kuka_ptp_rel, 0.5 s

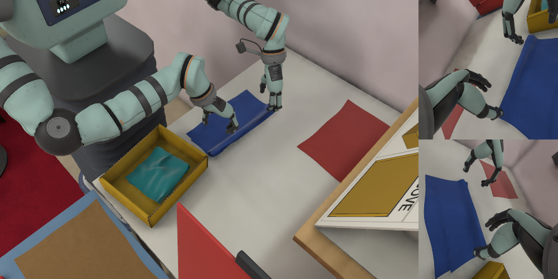R joints 61 13 -70 89 63 -89 83, 418 99 84, -16 -7 -98, 86 48 -17, 50, tips 12 8 105, 18 70 105, 3 71 105. L joints 21 38 -14 103 75 -97 27, 461 260 83, -17 6 -98, -86 49 18, 49, tips 12 -8 105, 18 -70 105, 3 -70 106. Torso joints 313. Base. Camera 773 -317 780, -40 43 -81, 74 67 -1

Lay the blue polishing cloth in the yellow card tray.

R: PTP_REL {A1 -0.56, A2 1.09, A3 -1.77, A4 2.23, A5 -1.35, A6 10.61, A7 -17.67}
R: GRIP(50.0)
L: PTP_REL {A1 0.13, A2 -0.17, A3 0.59, A4 -2.85, A5 8.25, A6 2.34, A7 -19.84}
L: GRIP(49.2)
